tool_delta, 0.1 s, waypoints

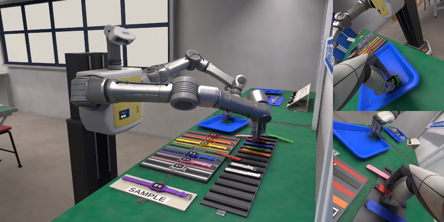R 414 432 1160, 0 100 0, 48 0 87, 20, tips 16 32 134, 25 68 135, 6 68 135, -11 43 71. L 358 427 1507, -1 100 0, 65 0 76, 5, tips 16 -35 134, 17 -65 135, 7 -47 80, -11 -43 71. Base. Camera 444, 0 24 97, 100 1 0

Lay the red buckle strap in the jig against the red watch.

R500500500500500500483t501503500i500495500m500495500r500500499 L501493502499500500500t500500500i500498501m500500500r500500499 B500500500
